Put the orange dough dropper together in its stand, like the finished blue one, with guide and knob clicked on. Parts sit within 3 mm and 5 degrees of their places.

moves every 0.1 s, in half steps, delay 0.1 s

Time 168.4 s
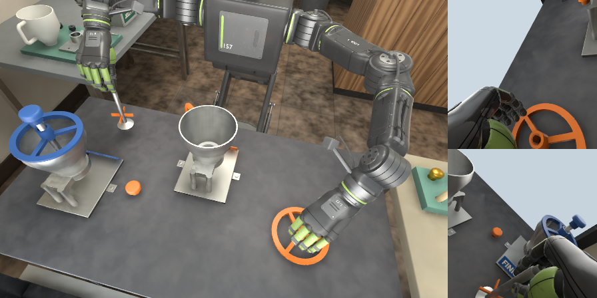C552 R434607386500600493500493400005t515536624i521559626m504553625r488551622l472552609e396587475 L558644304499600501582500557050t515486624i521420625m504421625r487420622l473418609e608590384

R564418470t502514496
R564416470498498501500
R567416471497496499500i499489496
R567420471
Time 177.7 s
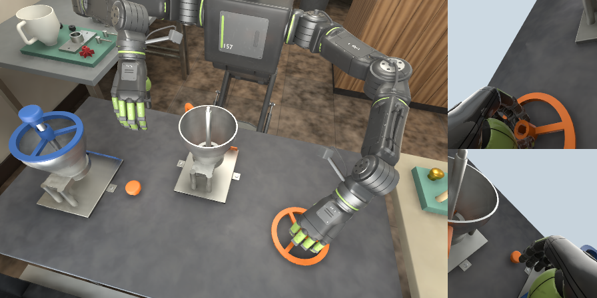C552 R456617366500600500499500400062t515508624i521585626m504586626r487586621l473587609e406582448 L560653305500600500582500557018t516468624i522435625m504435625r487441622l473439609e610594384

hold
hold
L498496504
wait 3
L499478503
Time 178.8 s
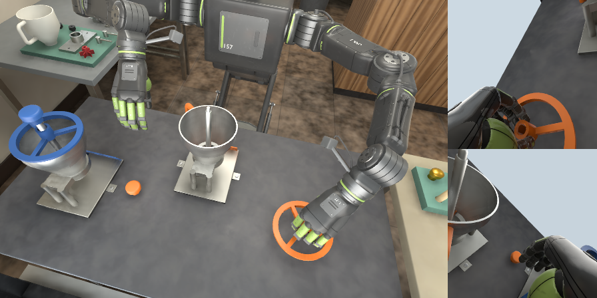C552 R456617366500600500499500400062t515508624i521585626m504586626r487586621l473587609e406581448 L558640306500600500583500557018t516468624i522435625m504435625r487441622l473439609e611587385

L463404531e495450510
L456406536
L456410538
L456408538499500498500
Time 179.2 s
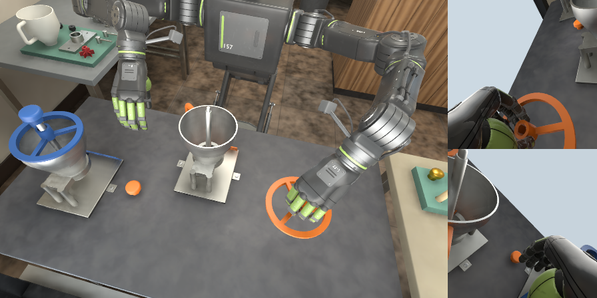C552 R456617366500600500499500400062t515508624i521585626m504586626r487586621l473587609e406582448 L549620313500600500583500556018t516468624i522435625m504435625r487441622l473439609e610577388

L456408538
L453410538e475452509
L452414541e469450508
L449416543e469454511
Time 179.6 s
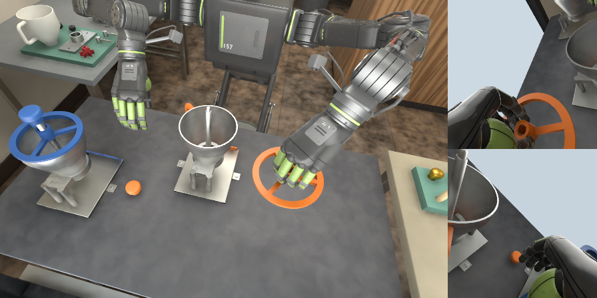C552 R456617366500600500499500400062t515508624i521585626m504586626r487586621l473587609e406582448 L539602321500600500583500556018t516468624i522435625m504435625r487441622l473439609e606566390

L444420546e466458510
L437426550e463460510
L435436554e462462511
L428452559e462464511
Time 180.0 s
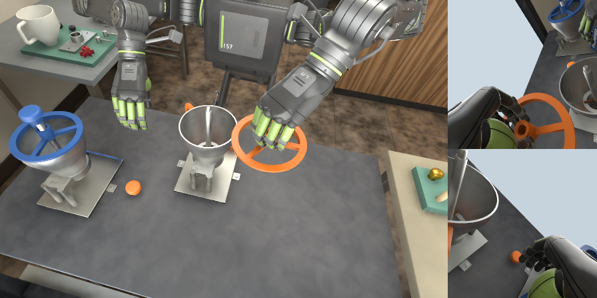C552 R456617366500600500499500400062t515508624i521585626m504586626r487586621l473587609e406582448 L526586331500600500583500556018t516468624i522435625m504435625r487441622l473439609e599558393

L423466562e462468511
L420484564e462472511
L421500566t502471487m501513494e463478510
L425508561e464482507
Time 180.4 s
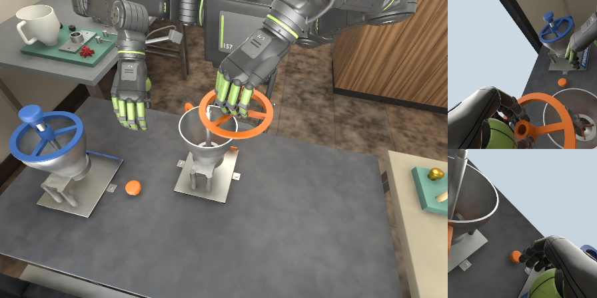C552 R456617367500600500499500400062t515508624i521585626m504586626r487586621l473587609e406582448 L509582344500600500583500556018t516468624i522435625m504435625r487441622l473439609e591551395

L437508553e466484506
L456516538e475492502
L476522522e487500499
L494516509e495502496
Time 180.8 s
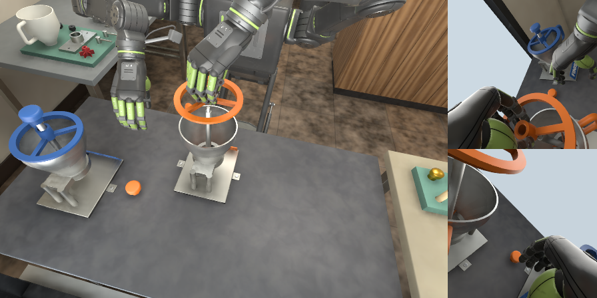C552 R456617367500600500499500400062t515508624i521585626m504586626r487586621l473587609e406582448 L498586352500600499583500556018t515468624i522436625m505435625r487441622l473439609e586549396

L501504502
hold
hold
hold
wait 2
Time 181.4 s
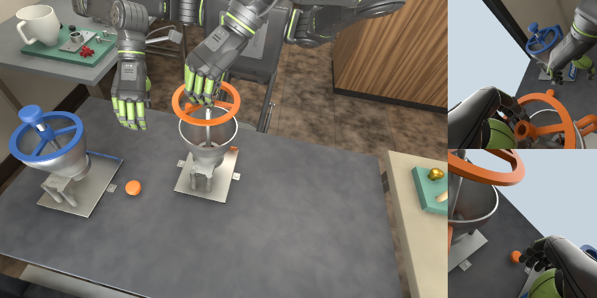C552 R456617366500600500499500400062t515508624i521585626m504586626r487586621l473587609e406582448 L498587352500600500583501556018t515468624i522436625m505435625r487441622l473439609e586549396

L506498501
Lt504470488
hold
hold
L504506499
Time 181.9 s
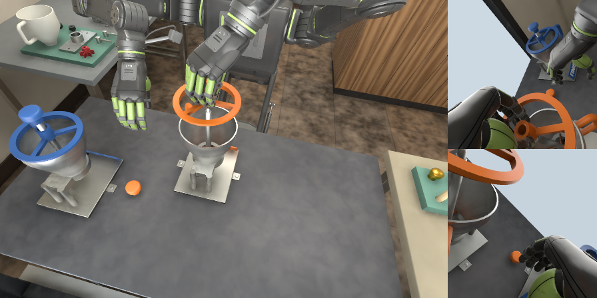C552 R456617366500600500499500400062t515508624i521585626m504586626r487586621l473587609e406582448 L498587352500600500583501556018t516469624i522436625m505435625r487441622l473439609e586549396

L508518497501500502500
L508530497502500503500
L504538499
L502540503
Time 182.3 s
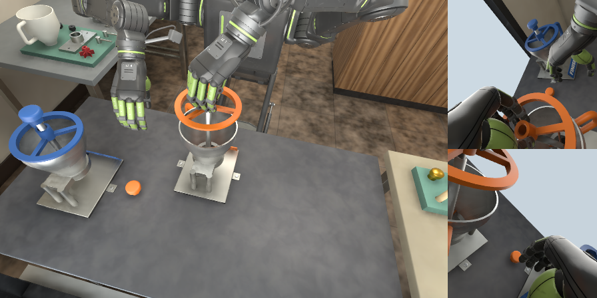C552 R456617366500600500499500400062t515508624i521585626m504586626r487586621l473587609e406582448 L499592351498600500583501556018t516469624i522436625m505435625r487441622l473439609e589552394

L502540503e506508494
L501534502e502506496
L503524501e501506494
L502512503e502506496
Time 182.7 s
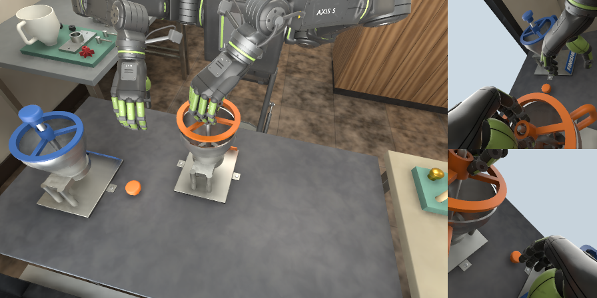C552 R456617366500600500499500400062t515508624i521585626m504586626r487586621l473587609e406582448 L499600351498600500583501556018t516469624i522436625m505435625r487441622l473439609e590554393

Le499502498
hold
hold
L503498501
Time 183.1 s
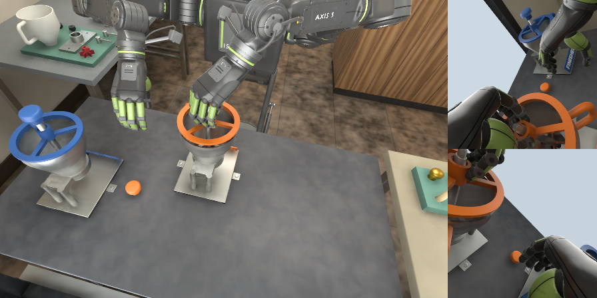C552 R456617367500600500499500400062t515508624i521585626m504586626r487586621l473587609e406582448 L499601352498600500583501556018t516469624i522436625m505435625r487441622l473439609e590554393

L502502499503500501500
L499508498
L500510500
L501510502
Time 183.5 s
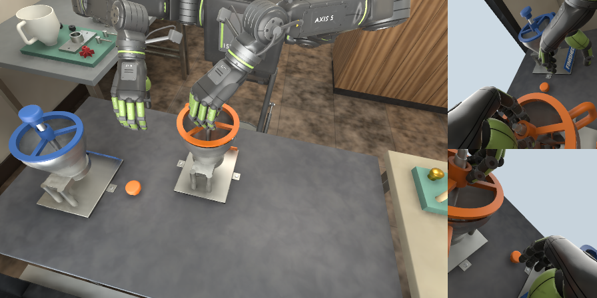C552 R456617366500600500499500400062t515508624i521585626m504586626r487586621l473587609e406582448 L499603351498600502583500556018t516469624i522436625m505435625r487441622l473439609e590555393

L501508502
L503510501
L503510501
L503514501
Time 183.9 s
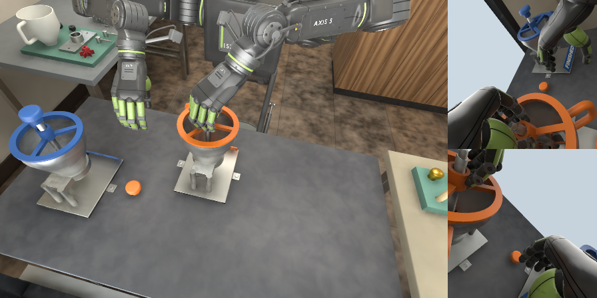C552 R456617367500600500499500400062t515508624i521585626m504586626r487586621l473587609e406582448 L499605351498600501583501556018t516469624i522436625m505436624r487441622l473439609e590555392

L503516501
L503520501
L503524501
L503530501
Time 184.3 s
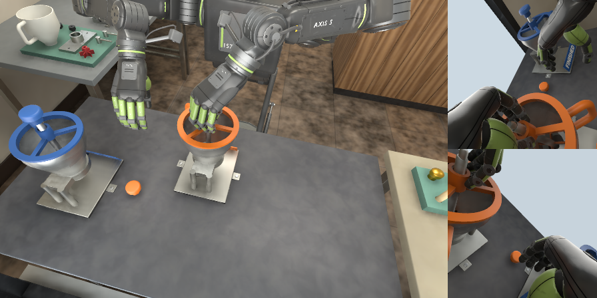C552 R456617367500600500499500400062t515508624i521585626m504586626r487586621l473587609e406582448 L499605351497600501583502556018t516469624i522436625m505436624r487441622l473439609e590556392

L503534501t503467485i498517494m500509497
L503538501
L502540499
L501500497502500499500
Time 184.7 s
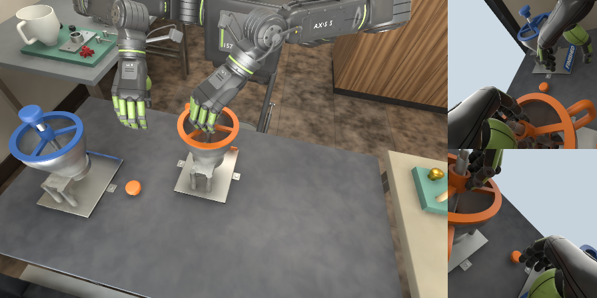C552 R456617367500600500499500400062t515508624i521585626m504586626r487586621l473587609e406582448 L498606352496600500583503556018t516469624i521436625m504436624r487441622l473439609e590556392

hold
L501502497502500499500
hold
hold
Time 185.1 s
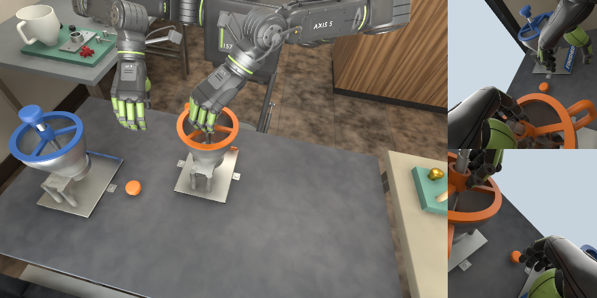C552 R456617366500600500499500400062t515508624i521585626m504586626r487586621l473587609e406582448 L498605351497600501583502556018t516468624i520436625m504435625r487441622l473439609e590556392

hold
L503498501501500497500
L503494501
hold
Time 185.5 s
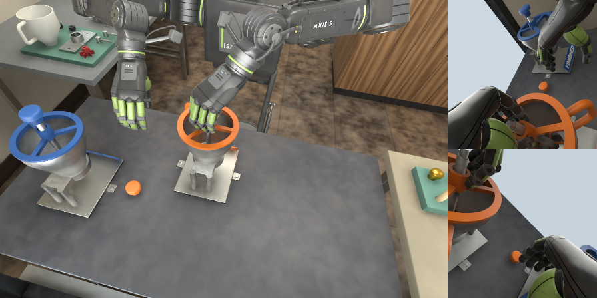C552 R456617366500600500499500400062t515508624i521585626m504586626r487586621l473587609e406582448 L499605351498600502583501556018t516468624i520436625m504435625r487441622l473439609e590556392

hold
hold
hold
L501492502
L501490502
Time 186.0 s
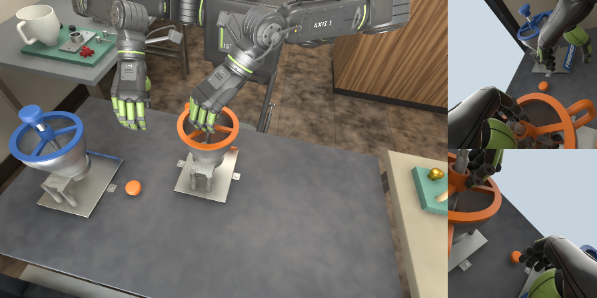C552 R456617366500600500499500400062t515508624i521585626m504586626r487586621l473587609e406582448 L499605351498600502583501556018t516468624i520435625m504435625r487441622l473439609e590556392

hold
hold
hold
hold
R512506485 L504496502t502476490i500514495m500508497
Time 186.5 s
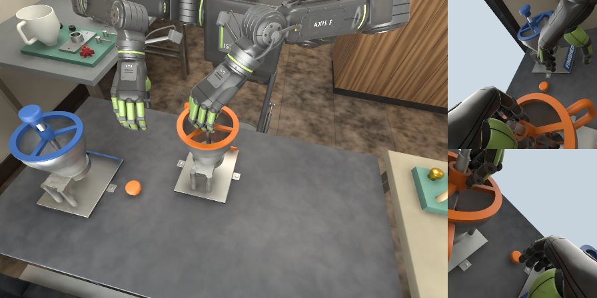C552 R456617366500600500499500400062t515508624i521585626m504586626r487586621l473587609e406582448 L498604351498600502583501556018t516468624i520435625m504435625r487441622l473439609e590556392

R521516467 L504498502t500492498i500505499m500503499
R531530444 L503498501t500501500i500499500m500499500r500499500l500499500
R532538429 L503492501t500503500i499497500m500497500r500496500l500496500
R521546419 L501474502t500504500i499495500m500495500r500494500l500494500
